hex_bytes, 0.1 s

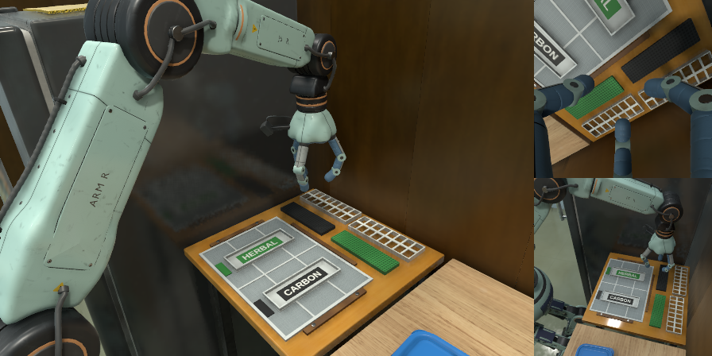R 71 379 729, 0 100 0, 50 0 87, 54, tips 0 -40 146, 28 16 145, -28 16 145. Base. Camera 1332, -3 46 89, 100 7 0

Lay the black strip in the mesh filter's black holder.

8BC8B189B7FE7F79287F0800800800800800800800800800800800800
